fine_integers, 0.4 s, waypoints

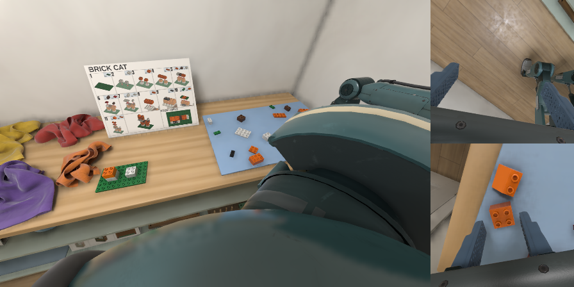R 93 -650 58, 0 0 -100, 99 10 0, 46. L 336 469 225, 0 0 -100, 0 -100 0, 110. Base. Head -44 46. Camera 87 -56 464, 50 -48 -72, -69 -72 0
9340,-64957,5817,21040,23329,-43,4556,33557,46874,22542,31416,-14,4,11000,0,0,0,-7666,8065

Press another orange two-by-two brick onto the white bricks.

9264,-65080,5361,21025,23340,-102,4556,33569,46893,22530,31421,-17,0,11000,-16,-15,-2,-7646,8058
